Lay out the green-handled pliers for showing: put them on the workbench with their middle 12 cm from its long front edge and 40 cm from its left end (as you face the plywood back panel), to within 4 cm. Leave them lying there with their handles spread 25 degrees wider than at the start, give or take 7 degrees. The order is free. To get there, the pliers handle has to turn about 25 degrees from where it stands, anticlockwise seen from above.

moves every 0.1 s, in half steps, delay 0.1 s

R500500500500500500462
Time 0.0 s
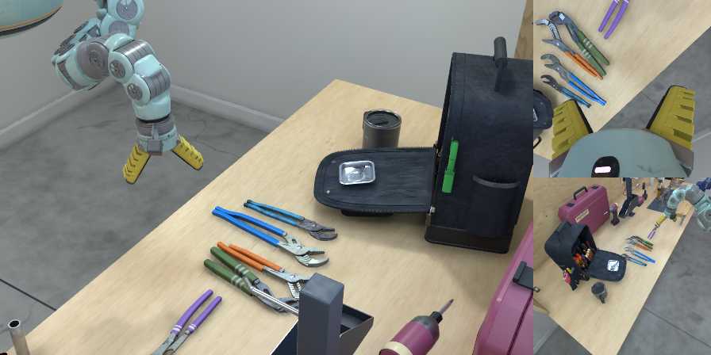C536 R450692518508600494404506471087e412648541

R502502500500508498500
R502504500502520498500
R506506499502542496500
R510510499503566492500
R512512497505582488500
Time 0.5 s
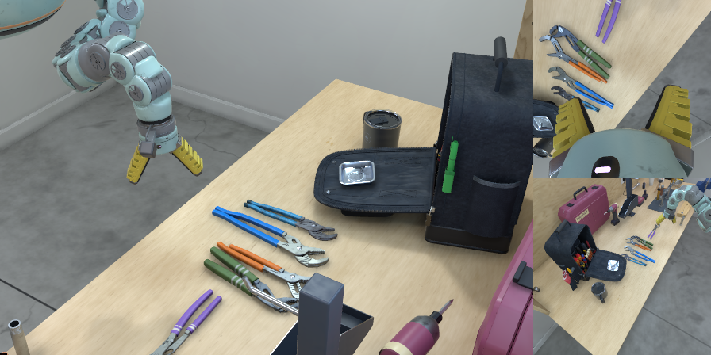C536 R451693518509599493400509501075e413650542

R512514497505590488500
R514514498505592488500e505512507
R516514498507592487500e504504504
R514512498510592485500
R514514498510594485500
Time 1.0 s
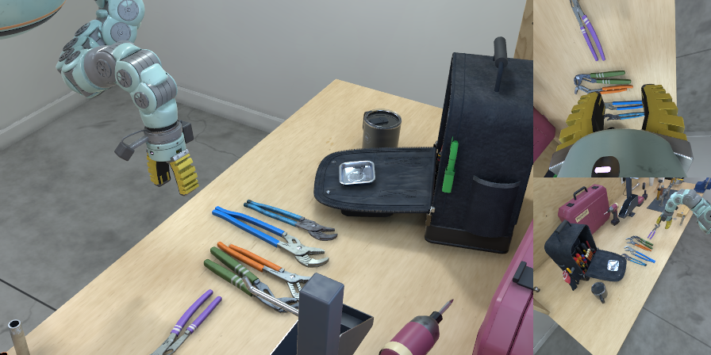C536 R455697517513599490437516576051e414653543

R514514498510594485500e505514509
R514514498510592485500e503506506
R512514497510592483500e503512508
R512514497512592483500e505516509
R514514498512592481500e503510506
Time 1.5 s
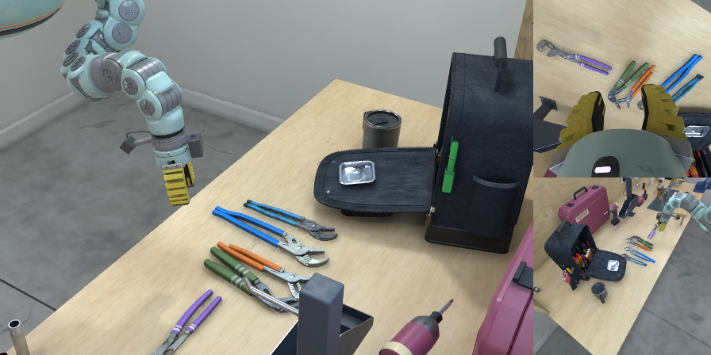C536 R459701517517598486519511598051e416657545

R516512498512592479500e505510507
R514512500514592479500
R514514500514590479500
R514516498516590480500
R514514498516590478500
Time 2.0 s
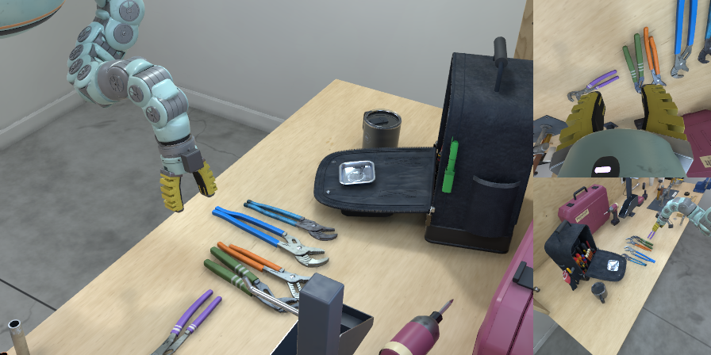C536 R463705516521596482586491550051e419662548

R514514500516590478500
R512516499517590476500
R512514497519590476500
R512514497519588476500
R516512498519588474500
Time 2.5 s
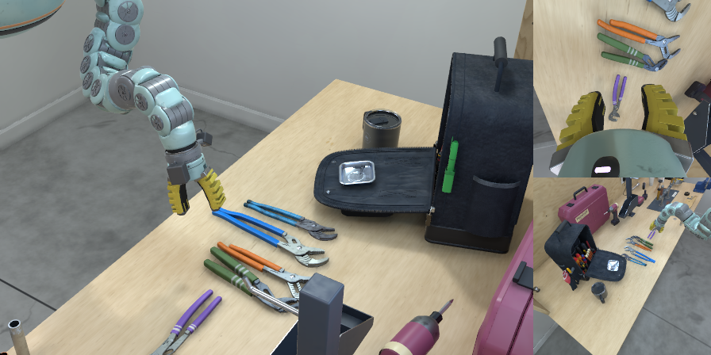C536 R467709515525594478589469467051e425669553

R514514498521588472500
R514514498521588472500e522520520
R514514498521588474500
R514512498521586472500
R514512498523586470500
